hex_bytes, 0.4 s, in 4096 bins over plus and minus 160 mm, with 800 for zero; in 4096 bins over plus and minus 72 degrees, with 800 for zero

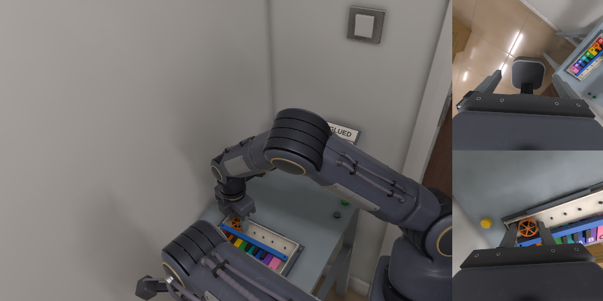R -71 874 651, 0 100 0, 65 0 -76, 46. L -86 637 261, 0 100 0, 14 0 99, 110. Base. Camera 901, -8 68 73, 99 12 0

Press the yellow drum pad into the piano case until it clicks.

80B7CE6C481380B797961800800800800800800000800800800
